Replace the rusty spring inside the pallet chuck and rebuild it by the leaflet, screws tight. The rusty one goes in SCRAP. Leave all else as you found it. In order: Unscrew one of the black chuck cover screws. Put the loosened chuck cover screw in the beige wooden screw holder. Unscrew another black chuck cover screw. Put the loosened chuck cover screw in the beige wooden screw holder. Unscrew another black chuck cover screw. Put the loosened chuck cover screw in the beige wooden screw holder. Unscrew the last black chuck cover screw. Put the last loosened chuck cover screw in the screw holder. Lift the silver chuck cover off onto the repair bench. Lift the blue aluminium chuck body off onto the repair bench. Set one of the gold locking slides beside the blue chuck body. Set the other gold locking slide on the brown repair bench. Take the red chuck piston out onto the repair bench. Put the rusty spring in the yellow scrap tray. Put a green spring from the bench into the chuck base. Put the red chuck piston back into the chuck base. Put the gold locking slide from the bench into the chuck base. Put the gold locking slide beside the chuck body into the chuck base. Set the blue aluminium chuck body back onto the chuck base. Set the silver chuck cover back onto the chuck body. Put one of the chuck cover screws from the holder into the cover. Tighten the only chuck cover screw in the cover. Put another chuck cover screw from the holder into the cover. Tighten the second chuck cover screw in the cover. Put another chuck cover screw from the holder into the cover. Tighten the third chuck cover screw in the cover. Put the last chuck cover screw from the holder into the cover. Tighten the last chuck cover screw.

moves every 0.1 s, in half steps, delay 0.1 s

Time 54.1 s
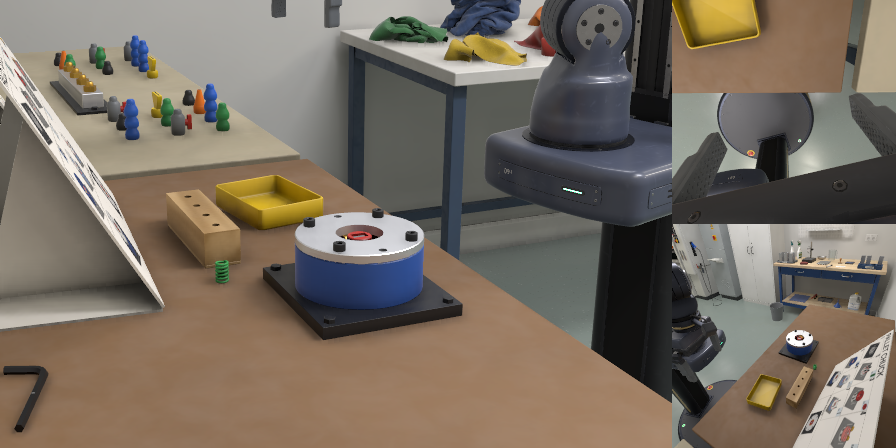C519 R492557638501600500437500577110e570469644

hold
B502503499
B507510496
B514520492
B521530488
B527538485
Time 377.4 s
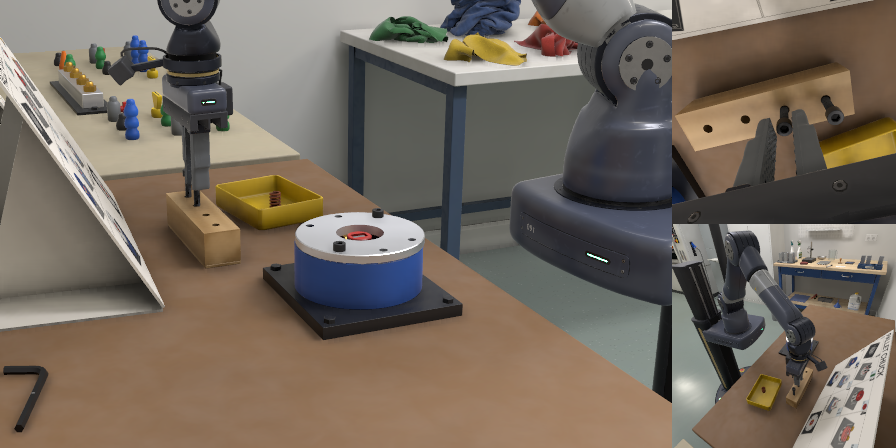C519 R460599576501600501458500591013e529491577

hold
hold
hold
R500478500
R500458500
R502448501
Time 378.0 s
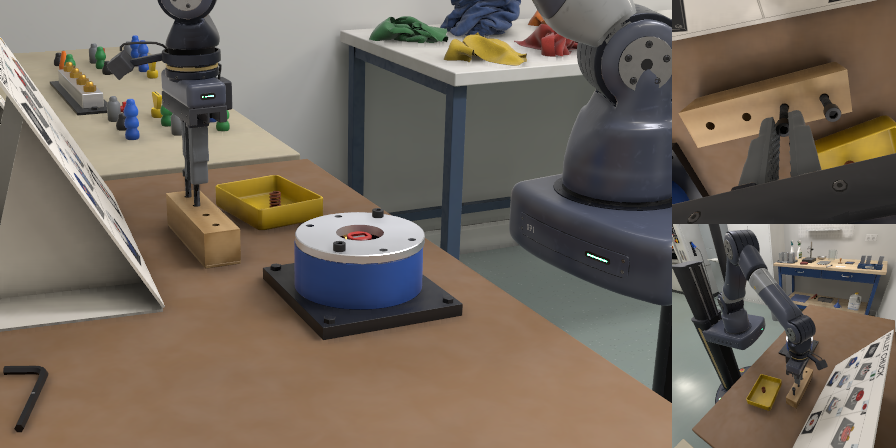C519 R459595576501600501458500591012e529491577

R503448499500496500500
R505434498500472500500
R511422493500446500500
R529438478500434500500
R549464462500432500500
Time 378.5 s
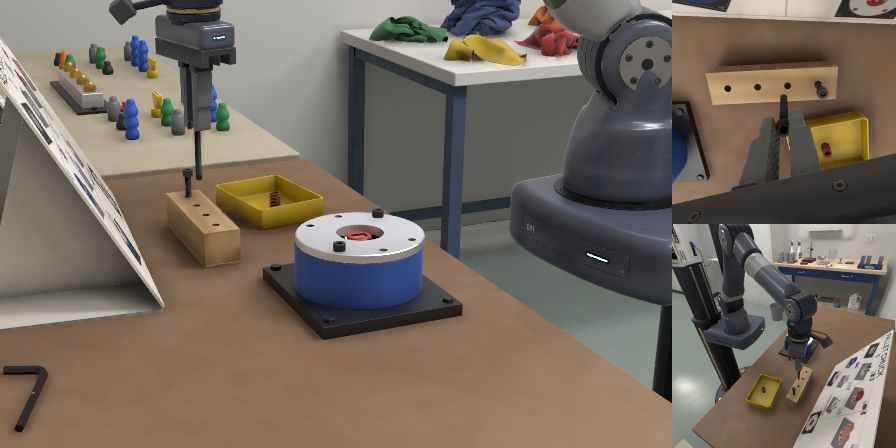C519 R461578574501600501435500576012e536484577

R564484451500434500500
R573494443500434500500
R576498442500434500500
R576498442498434499500
R577498440498432499500
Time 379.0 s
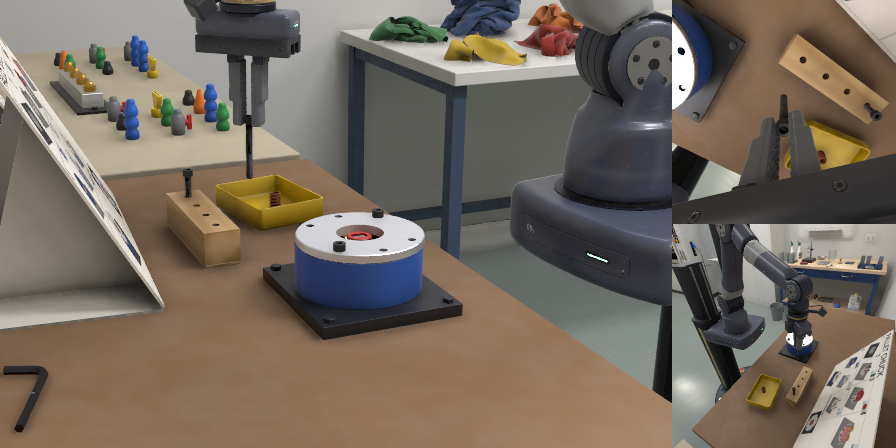C519 R479575559500600501402500521012e551476572

R577500440500432500500
R576500442501434498500
R577498440499434497500
R576498442499436497500
R576500442500434500500
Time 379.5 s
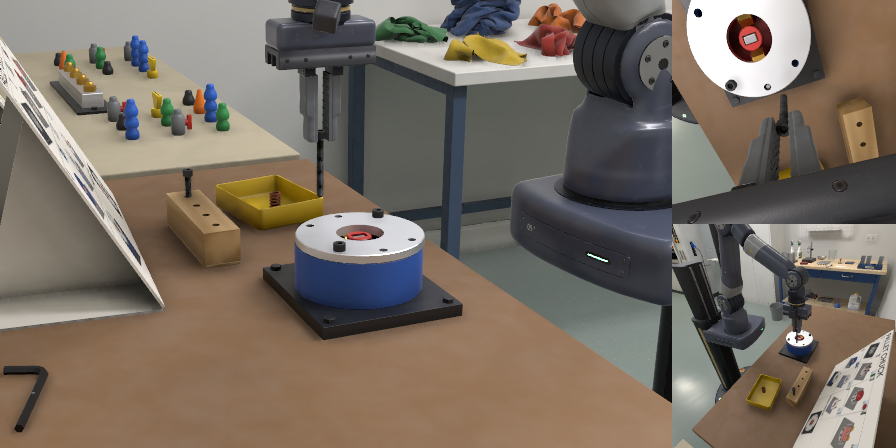C519 R500575542501600500409501458012e565471568

R576500442500434500500
R573500443499436497500
R571504445499434497500
R562508452501438498500
R537506473500462500500
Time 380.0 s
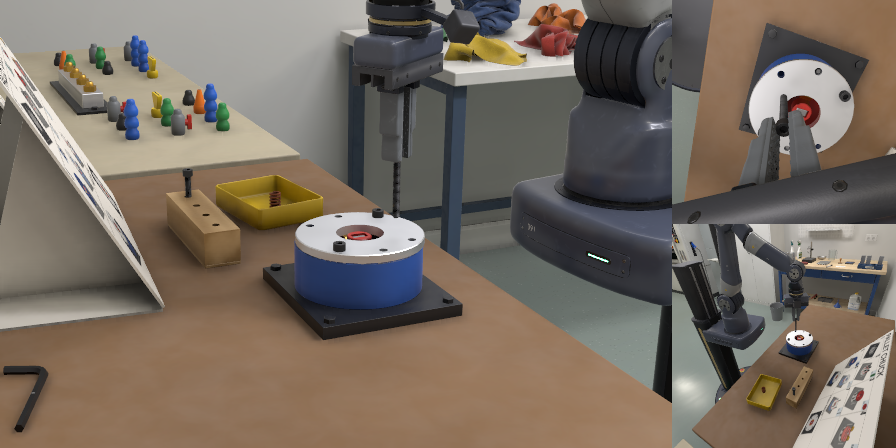C519 R520576526501600501452501412012e575468567

R512502491498488499500
hold
hold
hold
hold
R497500503
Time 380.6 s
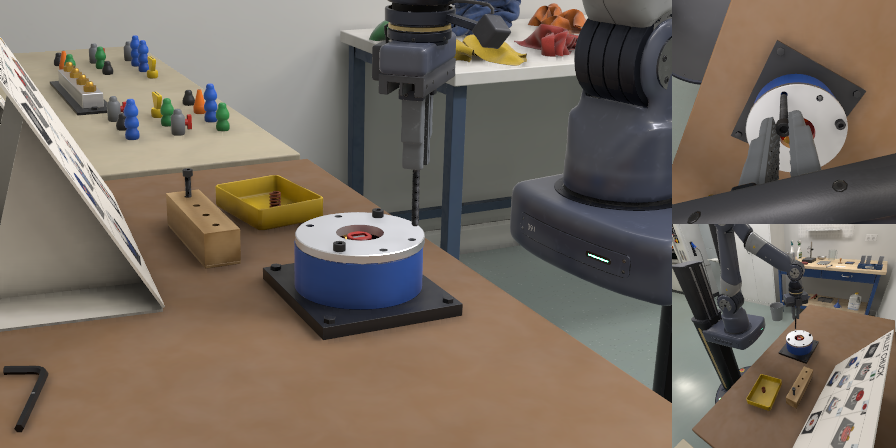C519 R523577523501600501462501407012e576468566

hold
hold
hold
R499510502
R499522504
R499524504
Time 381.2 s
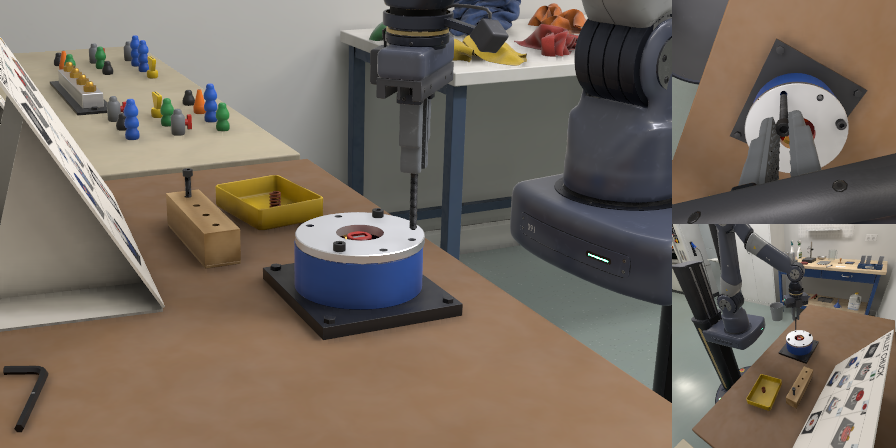C519 R522578524501600501462501407012e575468565

R499522502
hold
hold
hold
R502520501
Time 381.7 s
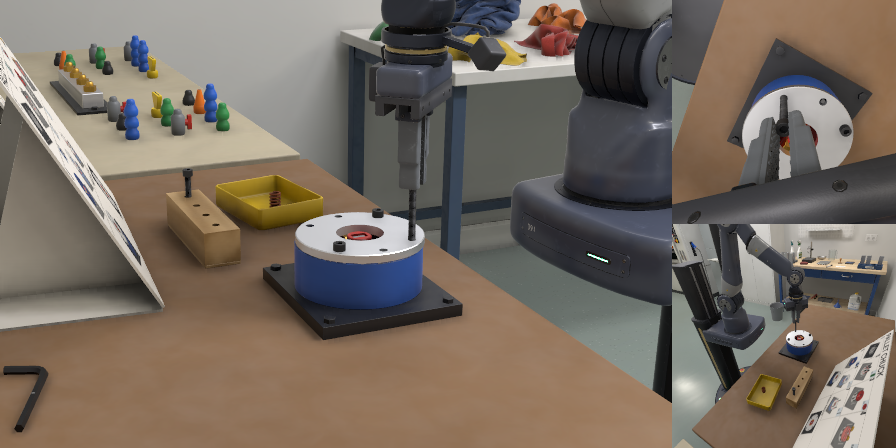C519 R522582524501600501462501407012e573469564

R502542501
R500556500
R500558500
R501544503
R501524503
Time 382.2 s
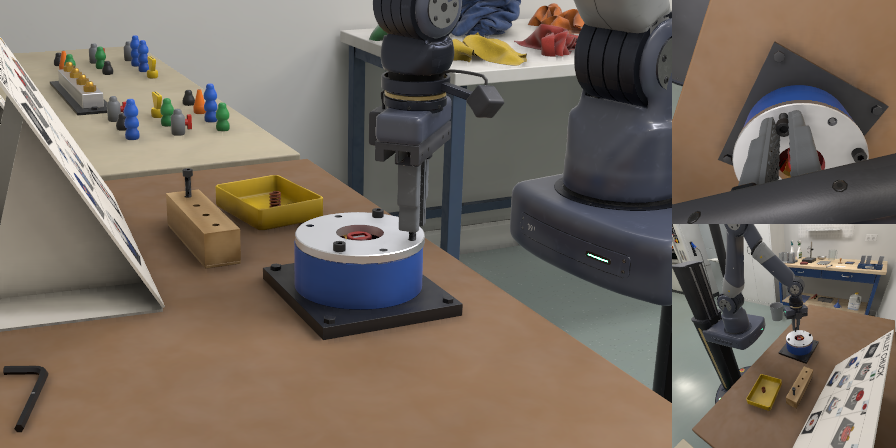C519 R523594524501600501462501407012e566472558

hold
hold
R502502501500546500500
R502502501500594500500
R502502501500610500500
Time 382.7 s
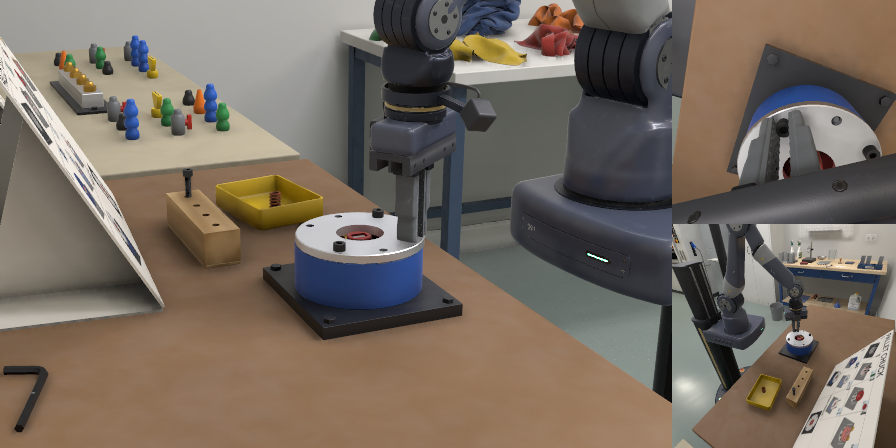C519 R522596524501600501441501419012e564473557

R501502503500610500500
R501502503500610500500
R501502503500610500500
R502502501500610500500
R502502501500610500500
